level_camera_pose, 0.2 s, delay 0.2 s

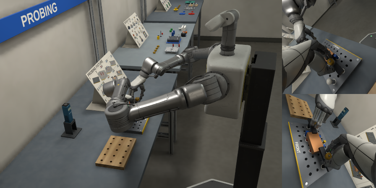R -70 903 1576, 1 100 2, -91 1 -42, 31, tips 15 27 134, 25 74 135, 7 74 135, -11 44 62. L -121 901 1403, -1 100 -2, -57 -2 -82, 33, tips 15 -26 134, 26 -76 135, 7 -75 135, -11 -44 66. Base. Camera 1000, -3 48 87, 100 5 0
R482726644501600502409501458031t500500500i500500500m500500500r500500500 L470725601499600498443498418033t500500500i500500500m500500500r500500500 B500500500

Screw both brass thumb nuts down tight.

R482725644500600501471500404029t500502500i500498500m500498500r500499509 L470725601500600499523499403031t500498501i500503501m500502501r500500505
